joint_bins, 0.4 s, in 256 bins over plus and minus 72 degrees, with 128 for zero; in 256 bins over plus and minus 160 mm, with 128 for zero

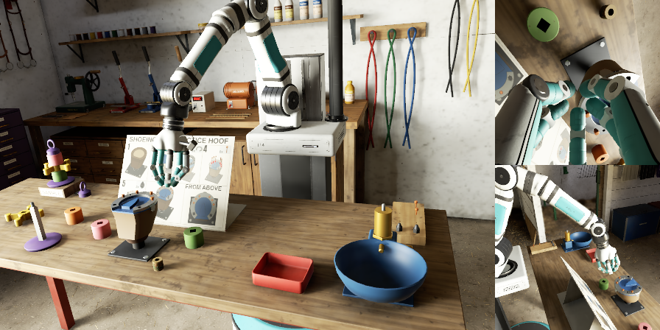R joints 21 15 114 0 34 57, 568 -196 193, 28 -11 -95, 19 -97 17, 20, tips 0 -18 147, 17 -6 147, 11 14 147, -10 15 146, -17 -6 147. Torso joints 681. Base. Camera 1463 436 596, -87 -37 -33, -36 93 -9

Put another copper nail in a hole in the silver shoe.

107 114 151 127 106 131 32 128 128 128 128 128 128 128 128 128 128 128 128 128 128 128 128 128 128 128
